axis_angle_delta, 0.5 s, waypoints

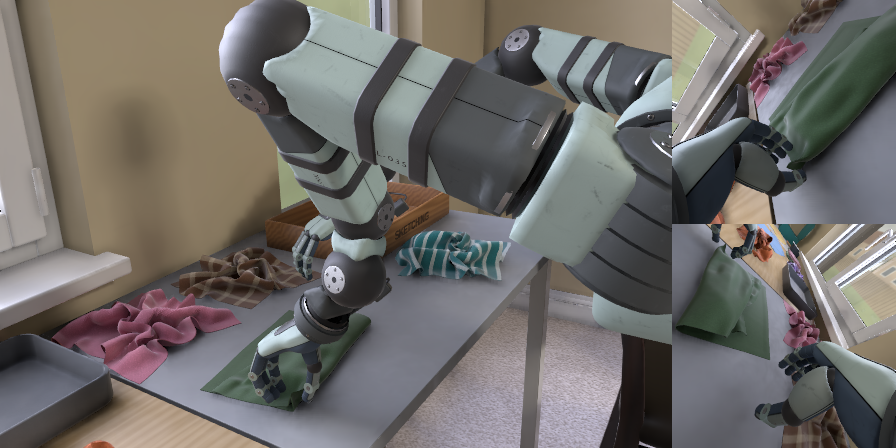R 609 -138 795, 6 7 -100, 46 88 9, 53, tips 13 7 104, 18 72 106, 3 72 105, -11 73 102. L 464 137 766, -1 1 -100, -99 -17 1, 27, tips 12 -19 104, 18 -59 105, 3 -60 105, -11 -60 102. Base. Camera 13 657 1223, 55 -77 -33, -82 -57 -4

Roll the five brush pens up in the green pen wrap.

right position: 0.3 1.5 0.0; rotation: -0.20 -0.25 0.95 8.7; gripper: 4.0; thumb: 0.0 0.8 0.0; index: 0.0 -0.4 0.0; middle: 0.0 -0.4 0.0; ring: 0.0 -0.4 0.0
left position: 0.9 0.8 2.5; rotation: 0.07 -0.08 -0.99 4.0; gripper: 3.3; thumb: 0.0 0.3 0.0; index: 0.0 -0.2 0.0; middle: 0.0 -0.2 0.0; ring: 0.0 -0.2 0.0
base: 0.0 0.0 0.0
